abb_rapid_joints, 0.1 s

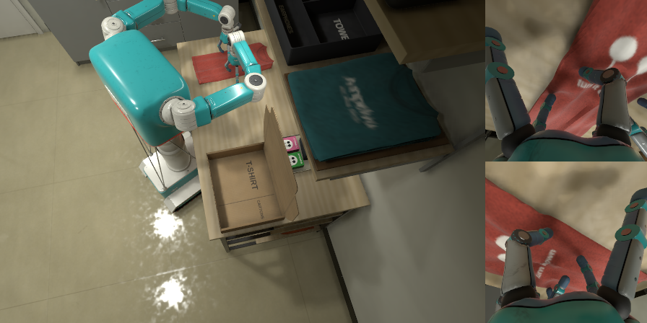R joints 82 28 -71 85 -98 86 108, 482 -41 30, 2 5 -100, -81 59 1, 55, tips 0 -34 123, 96 0 108, 0 34 123, -96 0 108. L joints 85 31 -76 73 -90 83 22, 532 89 30, -2 -5 -100, 80 -59 1, 54, tips 0 34 123, 96 0 108, 0 -34 123, -96 0 109. Torso joints 362. Base. Camera -151 -872 1226, 25 31 -92, 78 -63 0
T_ROB_R: MoveAbsJ [82.1,27.8,-71.3,84.6,-97.8,86.0,108.4], vmax, fine, tool0;
T_ROB_R: g_MoveTo 54.9;
T_ROB_R: Set_thumb [0.0,-34.2,122.7];
T_ROB_R: Set_index [96.3,0.0,108.5];
T_ROB_R: Set_middle [0.0,34.1,122.8];
T_ROB_R: Set_ring [-96.4,0.0,108.4];
T_ROB_L: MoveAbsJ [85.1,31.1,-75.9,73.0,-89.7,82.9,21.9], vmax, fine, tool0;
T_ROB_L: g_MoveTo 54.3;
T_ROB_L: Set_thumb [0.0,33.8,122.8];
T_ROB_L: Set_index [96.0,0.0,108.5];
T_ROB_L: Set_middle [0.0,-33.9,123.4];
T_ROB_L: Set_ring [-96.1,0.0,108.7];
Set_torso [361.9];
Set_base [0.0,0.0,0.0];

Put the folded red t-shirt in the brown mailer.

T_ROB_R: MoveAbsJ [81.8,27.8,-71.5,84.6,-98.1,85.6,108.3], vmax, fine, tool0;
T_ROB_R: Set_thumb [0.0,-34.4,123.1];
T_ROB_R: Set_index [96.3,0.0,108.9];
T_ROB_R: Set_middle [0.0,34.2,122.8];
T_ROB_R: Set_ring [-97.1,0.0,107.7];
T_ROB_L: MoveAbsJ [84.8,30.9,-76.0,73.0,-90.0,82.6,22.0], vmax, fine, tool0;
T_ROB_L: g_MoveTo 54.8;
T_ROB_L: Set_thumb [0.0,33.9,122.8];
T_ROB_L: Set_index [95.8,0.0,108.9];
T_ROB_L: Set_middle [0.0,-33.8,123.3];
T_ROB_L: Set_ring [-97.0,0.0,108.2];
Set_base [0.1,0.0,0.0];
